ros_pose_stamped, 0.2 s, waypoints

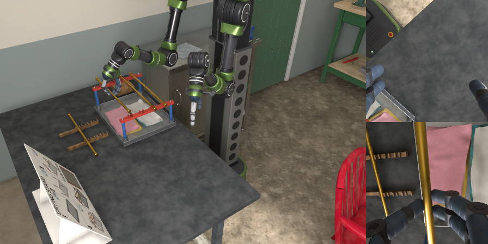R 592 -105 1008, 13 0 -99, -99 0 -13, 6, tips 0 -11 145, 12 13 147, -12 12 147. L 404 374 1077, 0 0 -100, 71 71 0, 113, tips 0 66 146, 12 -64 146, -12 -64 147. Base. Camera 1105 1302 1918, -45 -66 -61, -82 57 0
right_pose: {position: {x: 0.5923, y: -0.1046, z: 1.0085}, orientation: {x: -0.704, y: 0.707, z: -0.045, w: 0.047}}
right_gripper: {position: 0.0064}
right_thumb: {thumb_x: 0.0000, thumb_y: -0.0110, thumb_z: 0.1446}
right_index: {index_x: 0.0115, index_y: 0.0126, index_z: 0.1467}
right_middle: {middle_x: -0.0115, middle_y: 0.0124, middle_z: 0.1469}
left_pose: {position: {x: 0.4039, y: 0.3745, z: 1.0775}, orientation: {x: -0.384, y: -0.923, z: -0.001, w: 0.001}}
left_gripper: {position: 0.1126}
left_thumb: {thumb_x: 0.0000, thumb_y: 0.0657, thumb_z: 0.1457}
left_index: {index_x: 0.0115, index_y: -0.0640, index_z: 0.1464}
left_middle: {middle_x: -0.0115, middle_y: -0.0640, middle_z: 0.1468}
base: {forward: 0.0000, left: 0.0000, turn_left: 0.000}

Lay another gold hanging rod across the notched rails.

right_pose: {position: {x: 0.5556, y: -0.1042, z: 1.0079}, orientation: {x: -0.705, y: 0.707, z: -0.044, w: 0.042}}
right_gripper: {position: 0.0000}
right_thumb: {thumb_x: 0.0000, thumb_y: 0.0032, thumb_z: 0.1378}
right_index: {index_x: 0.0115, index_y: -0.0001, index_z: 0.1408}
right_middle: {middle_x: -0.0115, middle_y: -0.0013, middle_z: 0.1405}
left_pose: {position: {x: 0.4038, y: 0.3745, z: 1.0775}, orientation: {x: -0.384, y: -0.923, z: -0.002, w: 0.001}}
left_thumb: {thumb_x: 0.0000, thumb_y: 0.0647, thumb_z: 0.1458}
left_index: {index_x: 0.0115, index_y: -0.0641, index_z: 0.1463}
left_middle: {middle_x: -0.0115, middle_y: -0.0645, middle_z: 0.1467}
